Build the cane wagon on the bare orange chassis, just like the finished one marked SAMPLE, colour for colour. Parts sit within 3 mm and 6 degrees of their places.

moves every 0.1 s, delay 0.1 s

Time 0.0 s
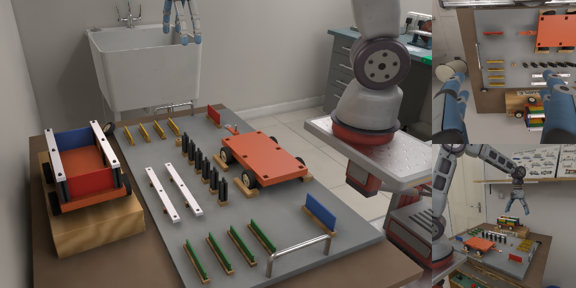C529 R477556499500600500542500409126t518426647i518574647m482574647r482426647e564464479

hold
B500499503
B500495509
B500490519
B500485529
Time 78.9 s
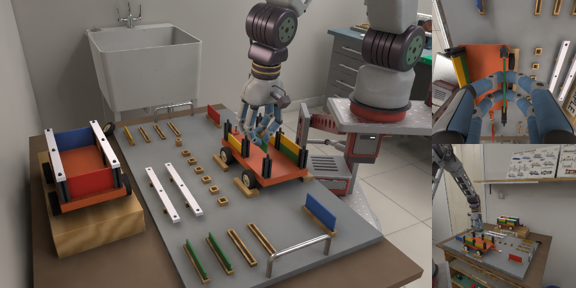C529 R525600435496600506411499455000t518494646i518508646m482507646r482494646e582472473

R501508498
R501508499499500499500
R501508500
R500506500
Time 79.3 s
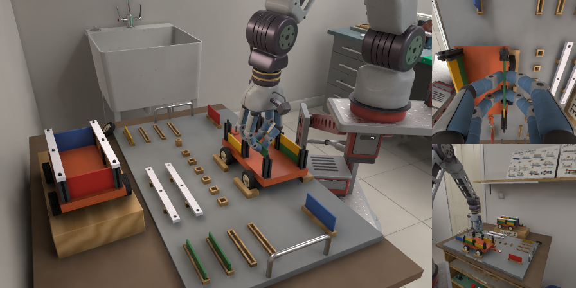C529 R526603434496600505411499455000t518494646i518508646m482507646r482494646e580473472

R500502499499500500500
hold
hold
hold
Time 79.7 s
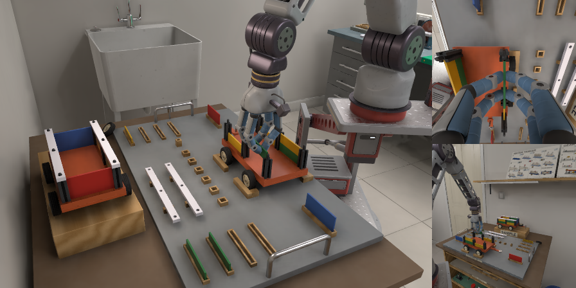C529 R526604434496600504410499455000t518494646i518508646m482507646r482494646e579473472

R499508501498500496500
R499516502497500493500
R499523502497500494500
R500523501t500517490i500473484m500474484r500525485
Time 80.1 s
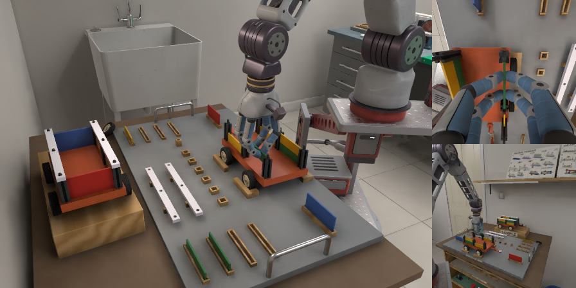C529 R525608435502600502410503456000t518494646i518508646m482507646r482494646e576475471

R500519500t500506497i500490496m500490496r500509496
R500513500t500499500i500500501m500500501r500500501
Ri500501500m500501500r500499500
hold
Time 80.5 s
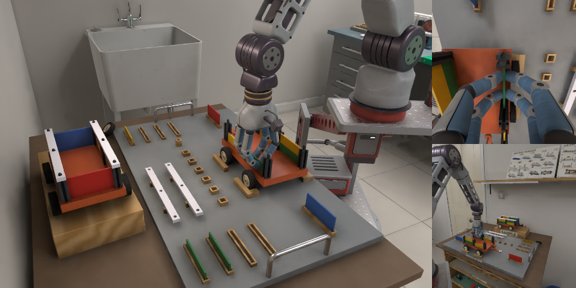C529 R525615435503600501410503456001t518492646i518509647m482508647r482492647e572479469

Rt500500499i500501499m500501499r500500499
Rt500498499i500502499m500502499r500498499
Rt500493500i500506500m500506500r500494500
Rt500492500i500507500m500507500r500493500
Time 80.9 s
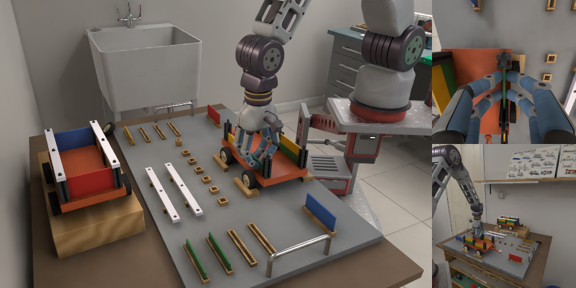C529 R525615435503600501411503455004t518491645i518511646m482510646r482490646e572479469

R500495500t500495501i500504501m500505501r500495501
R500487500
R499474497
R497461491
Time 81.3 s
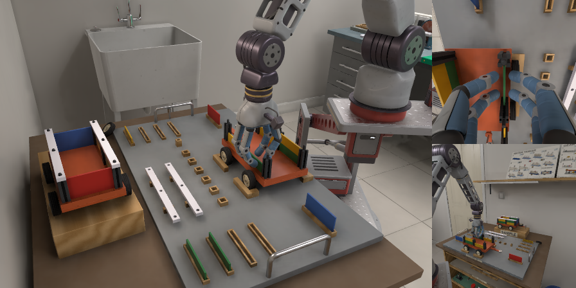C529 R525612435503600501411503455016t518485646i518516647m482516647r482484647e573478469

R492458479
R485466464
R480483451500501500500
R479499445500501501500
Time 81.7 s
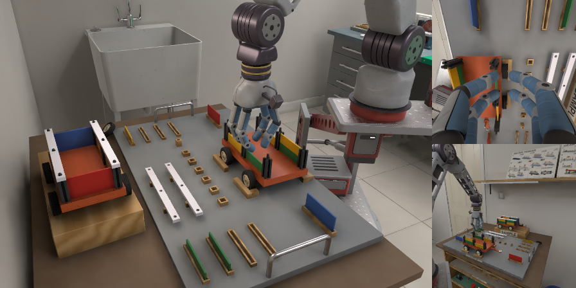C529 R521597424503600501411503455015t518485646i518516647m482516647r482484647e578475470

R478513443
R478522444499501501500
R478527445499501501500
R479530447499501502500
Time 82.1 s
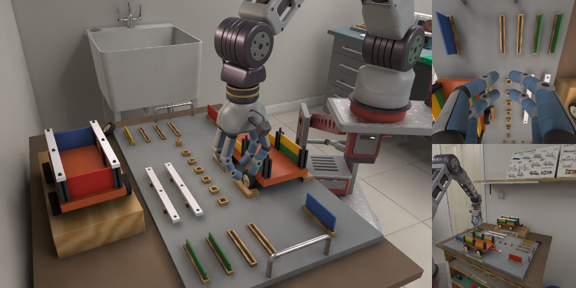C529 R513603402502600501410502457015t518485646i518516647m482516647r482484647e570486457

R480532449
R482534451
R484532459498501501500
R488526469
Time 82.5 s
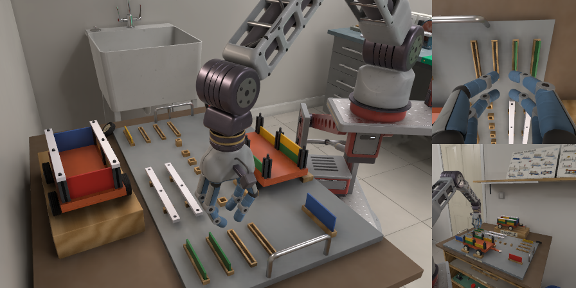C529 R506615381501600501410501457015t518485646i518516647m482516647r482484647e562504442

R492516482
R497508492
R499502498
R500500500
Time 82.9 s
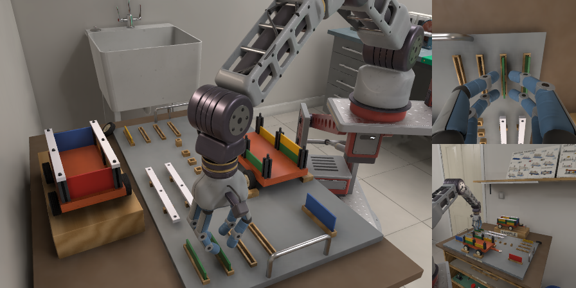C529 R503621375500600499409500458015t518485646i518516647m482516647r482484647e559514436

hold
R500501500
R500507500
R501514500t500501500i500498500m500498500r500502500
R501516500500499500500t500505500i500495500m500495500r500505500
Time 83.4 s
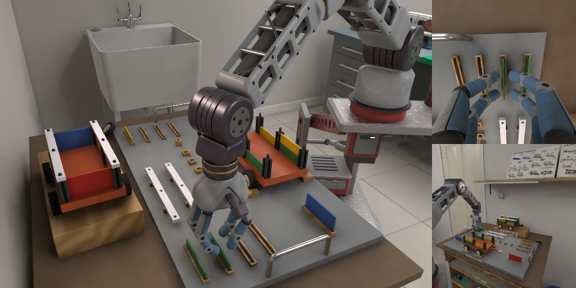C529 R503623374500600499409500458015t518485646i518516647m482516647r482484647e559515436

R500513500i500495500m500495500r500505500
R499508500t500505500i500495500m500495500r500506500
Rt500505500i500495500m500494500r500506500
Rt500504500i500495500m500494500r500506500
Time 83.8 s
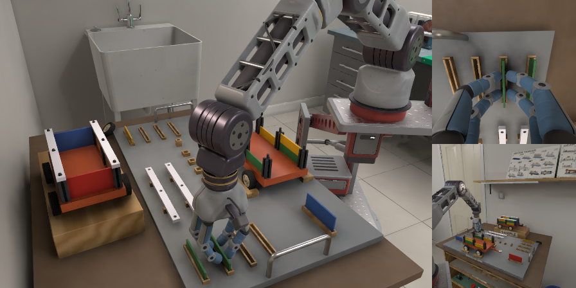C529 R503628374500600499410500457005t518490646i518511647m482511647r482490647e558517435

Rt500505500i500494500m500494500r500505500
Rt500505498i500492496m500492496r500509496
R501495500t500514492i500478488m500479488r500522487
R501486501t500523486i500467478m500467478r500534477
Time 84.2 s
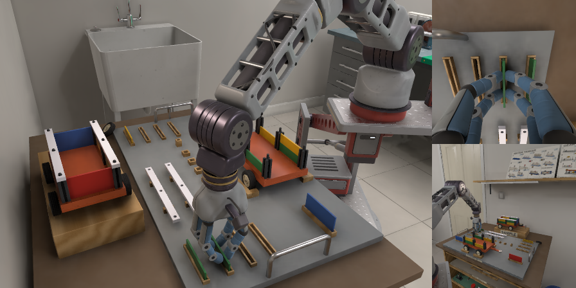C529 R503628374500600499410500457000t518492647i518508647m482508647r482492648e558517435

R501474509t500524485i500466477m500466477r500535476
R503466523501500501500r500534477
R505461537
R507463547501500500500
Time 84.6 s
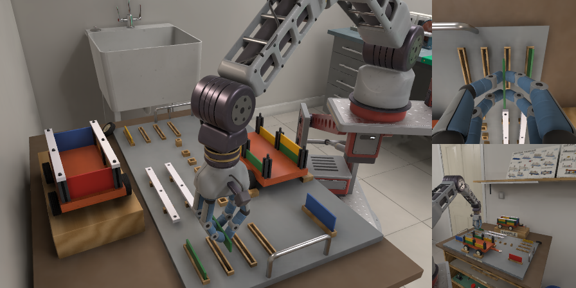C529 R504617380499600500410499457000t518494646i518507646m482507646r482494646e560510439

R508467553502500499500t500522486
R509471557
R509474558502500500500
R509477560502500500500
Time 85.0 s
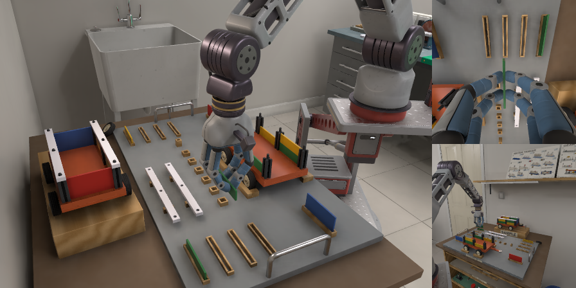C529 R507604402499600501410500457000t518494646i518507646m482507646r482494646e566492453

R509479560503500500500
R510481561
R510484561502500500500
R509487562502500500500
